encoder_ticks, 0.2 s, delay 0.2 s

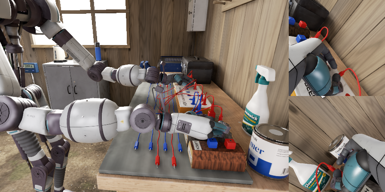R joints 36 23 -13 69 14 -15 95, 938 -345 99, 77 59 -22, 61 -79 0, 5, tips 25 40 133, 27 77 136, 9 54 92. L joints 41 16 -34 74 -28 -42 139, 942 144 91, 83 -44 -34, -47 -88 0, 6, tips 24 -40 133, 26 -77 135, 8 -55 100. Torso joints 566. Base. Camera 741 -882 377, -9 94 -33, 100 9 0
2460,2314,1899,2832,2210,1878,3124,5,25,40,133,27,77,136,9,54,92,2520,2227,1665,2890,1725,1565,3634,6,24,-40,133,26,-77,135,8,-55,100,566,0,0,2048

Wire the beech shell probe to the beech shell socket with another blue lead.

2437,2404,1858,2938,2255,1802,3107,5,25,40,133,27,77,136,9,54,92,2518,2312,1642,3016,1854,1494,3508,5,24,-41,133,26,-76,136,9,-54,95,566,0,0,2048
